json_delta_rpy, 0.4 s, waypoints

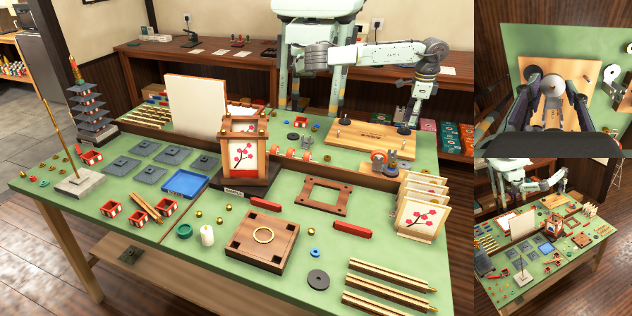R 450 472 110, 0 0 -100, 100 3 0, 44. Base. Camera 1622 347 642, -73 -39 -56, -43 90 -5

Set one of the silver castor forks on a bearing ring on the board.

{"arm": {"position": {"x": -2.2, "y": 11.6, "z": -3.2}, "rotation": {"roll": 0.5, "pitch": 0.1, "yaw": -2.6}, "grip": 0.30}}
